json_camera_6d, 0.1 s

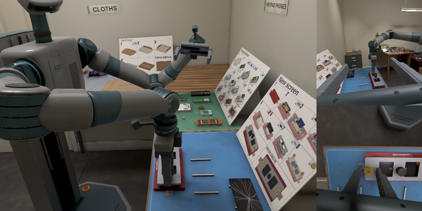R 33 224 776, 7 91 42, 18 -42 89, 41. L 143 -199 1041, -21 48 -85, -98 -14 17, 128. Camera 576, -7 -91 -42
{"right": {"position": [0.033, 0.224, 0.776], "rotation": [-0.982, -0.013, 0.191, 0.179, -0.422, 0.889], "gripper": 0.041}, "left": {"position": [0.143, -0.199, 1.041], "rotation": [0.035, -0.864, -0.502, -0.977, -0.136, 0.165], "gripper": 0.128}}

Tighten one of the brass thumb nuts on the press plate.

{"right": {"position": [0.033, 0.225, 0.775], "rotation": [-0.968, 0.158, -0.197, -0.244, -0.383, 0.891], "gripper": 0.041}, "left": {"position": [0.143, -0.199, 1.041], "rotation": [0.034, -0.865, -0.501, -0.977, -0.135, 0.166], "gripper": 0.128}}
